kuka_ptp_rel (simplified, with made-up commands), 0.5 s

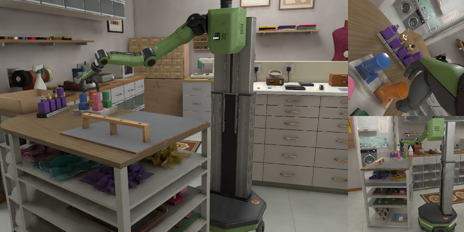R joints 31 47 58 -82 37, 454 -667 1010, -34 -14 -93, 39 -92 0, 65, tips 15 7 124, 24 87 125, 7 87 125, -10 40 66. Torso joints 825. Base. Camera 1691 618 1260, -84 -49 -24, -50 86 -2

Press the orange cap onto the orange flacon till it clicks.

PTP_REL {A1 -3.57, A2 5.96, A3 13.82, A4 -17.26, A5 8.22}
GRIP(70.0)
